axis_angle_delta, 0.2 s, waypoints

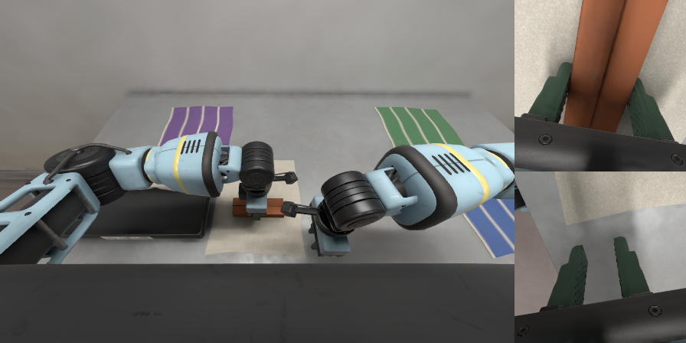R 300 -143 852, -1 0 -100, 100 -1 -1, 27. L 399 0 817, 0 0 -100, -100 2 0, 51. Base. Head 0 55. Camera 181 0 1311, 57 0 -82, 0 -100 0

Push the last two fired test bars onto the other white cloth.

right position: 0.0 0.0 0.0
left position: 0.0 0.1 0.0; rotation: 1.00 -0.05 0.00 0.4; gripper: 6.6
base: 0.0 0.0 0.0
head: 0.1 0.0
